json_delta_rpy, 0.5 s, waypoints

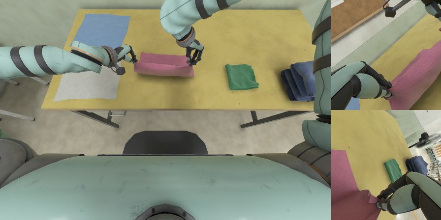R 476 -113 932, -22 0 -98, 30 -95 -7, 0, tips 14 36 104, 19 45 106, 3 36 102. L 477 133 933, 15 -27 -95, -93 29 -23, 0, tips 8 -41 104, 19 -40 105, 3 -46 107. Base. Head 0 63. Camera 127 1 1324, 32 0 -95, 0 -100 0

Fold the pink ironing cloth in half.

{"right": {"position": {"x": -12.5, "y": 0.6, "z": -8.3}, "rotation": {"roll": -0.6, "pitch": 1.1, "yaw": -2.0}, "thumb": {"thumb_x": 3.1, "thumb_y": 32.3, "thumb_z": -19.9}, "index": {"index_x": -4.4, "index_y": -26.0, "index_z": -14.3}, "middle": {"middle_x": 0.9, "middle_y": -4.6, "middle_z": -3.8}}, "left": {"position": {"x": -9.3, "y": 1.8, "z": -9.0}, "rotation": {"roll": 0.1, "pitch": 0.0, "yaw": 0.0}, "thumb": {"thumb_x": 10.2, "thumb_y": -33.9, "thumb_z": -20.5}, "index": {"index_x": -4.4, "index_y": 22.0, "index_z": -13.0}, "middle": {"middle_x": 1.5, "middle_y": 15.8, "middle_z": -8.7}}, "base": {"forward": -0.1, "left": -0.1, "turn_left": 0.0}, "head": {"pan": 0.0, "tilt": -0.1}}
